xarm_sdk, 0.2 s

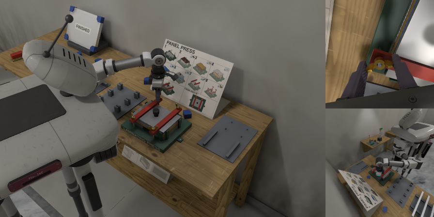R 650 191 104, -1 1 -100, -68 -73 0, 42. Base. Camera -39 -783 1029, 45 62 -65, 80 -60 -1
arm.set_servo_cartesian([649.6, 191.1, 103.6, 179.9, 0.7, -42.8])
arm.set_gripper_position(322)
base.move(0.0, 0.0, 0.0)

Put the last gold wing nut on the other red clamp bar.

arm.set_servo_cartesian([649.8, 189.5, 101.7, 179.4, 0.5, -59.3])
arm.set_gripper_position(414)
base.move(0.0, -0.1, 0.0)
